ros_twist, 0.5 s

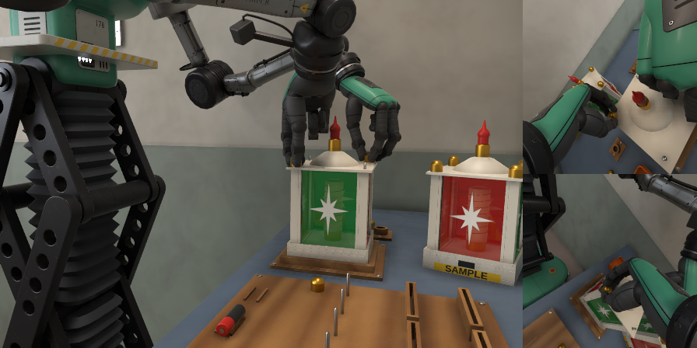R 373 25 971, 0 0 -100, -39 92 0, 9, tips 17 35 124, 23 59 125, 6 58 124, -9 40 58, -21 40 53. L 473 131 972, 0 0 -100, -87 49 0, 8, tips 15 -36 124, 24 -59 125, 6 -59 124, -10 -40 58, -22 -40 53. Base. Camera 523 -604 1028, -31 94 -13, 95 31 0

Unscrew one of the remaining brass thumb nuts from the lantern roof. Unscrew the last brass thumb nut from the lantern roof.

right_twist: {linear: {x: 0.000, y: 0.000, z: 0.002}, angular: {x: 0.02, y: 0.00, z: 0.52}}
right_gripper: {position: 0.000}
right_thumb: {thumb_x: -0.002, thumb_y: -0.003, thumb_z: 0.002}
right_index: {index_x: 0.000, index_y: 0.000, index_z: 0.000}
right_middle: {middle_x: 0.000, middle_y: 0.001, middle_z: 0.002}
right_ring: {ring_x: -0.002, ring_y: 0.003, ring_z: -0.003}
right_little: {little_x: -0.001, little_y: 0.002, little_z: -0.002}
left_twist: {linear: {x: 0.001, y: 0.002, z: 0.001}, angular: {x: -0.01, y: -0.01, z: 0.52}}
left_gripper: {position: 0.000}
left_thumb: {thumb_x: 0.000, thumb_y: 0.000, thumb_z: 0.000}
left_index: {index_x: 0.000, index_y: 0.000, index_z: 0.000}
left_middle: {middle_x: 0.000, middle_y: 0.000, middle_z: 0.000}
left_ring: {ring_x: 0.000, ring_y: 0.000, ring_z: 0.000}
left_little: {little_x: -0.001, little_y: -0.002, little_z: -0.001}
cmd_vel: {linear: {x: 0.000, y: 0.000}, angular: {z: 0.000}}
